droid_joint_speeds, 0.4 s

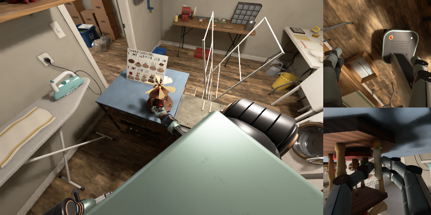R joints -13 5 92 -26 -21 -52, 532 -310 874, 86 -18 -48, 23 97 4, 10, tips 0 -14 146, 12 14 147, -12 14 147. L joints -35 5 138 2 -102 92, 225 256 924, 1 4 -100, -3 -100 -4, 126, tips 0 75 145, 12 -74 147, -12 -74 147. Torso joints 847. Base. Camera 108 -44 1598, 45 -35 -82, -61 -79 0

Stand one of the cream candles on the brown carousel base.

[0.00, 0.00, 0.00, 0.00, 0.00, 0.00, 0.83, 0.000, -0.015, 0.001, 0.000, 0.010, 0.000, 0.000, 0.010, 0.000, 0.00, 0.00, 0.00, 0.00, 0.00, 0.00, 0.00, 0.000, 0.000, 0.000, 0.000, 0.000, 0.000, 0.000, 0.000, 0.000, 0.000, 0.000, 0.000, 0.000]
